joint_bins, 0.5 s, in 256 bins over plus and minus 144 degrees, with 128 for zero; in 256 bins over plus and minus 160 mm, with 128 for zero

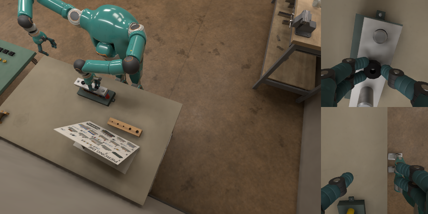R joints 72 116 -47 131 117 -88 -141, 290 -373 1068, 0 0 -100, -100 0 0, 62, tips 0 -40 145, 12 39 147, -12 39 147. L joints 110 50 -84 108 -77 81 90, 414 59 1000, 1 0 -100, 99 16 1, 17, tips 0 17 145, 12 -16 146, -12 -18 146. Torso joints 470. Base. Camera 780 714 1983, -36 -17 -92, -37 93 -2

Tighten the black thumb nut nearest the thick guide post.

128 128 128 128 128 128 128 127 128 128 128 128 128 128 128 128 128 125 128 132 128 126 130 77 2 128 127 129 128 129 129 128 128 128 128 128 128 128
